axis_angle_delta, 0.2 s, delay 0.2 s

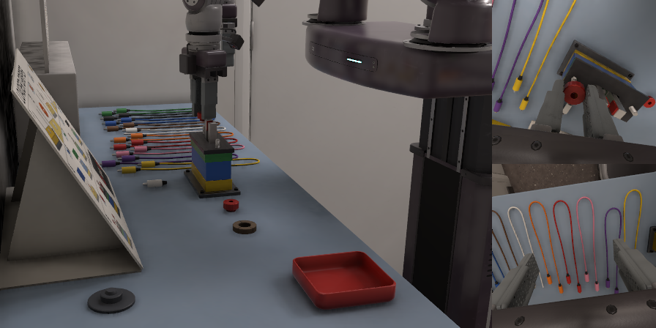R 234 -413 1059, 0 0 -100, 0 100 0, 94. L 335 -196 986, 0 1 -100, -26 96 0, 27. Base. Camera 671 1015 1264, -32 -90 -29, -94 33 1

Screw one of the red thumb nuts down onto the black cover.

right position: 0.0 0.0 0.0
left position: 0.0 0.0 -1.7; rotation: -0.43 -0.37 -0.82 0.2; gripper: 2.3
base: 0.0 0.0 0.0
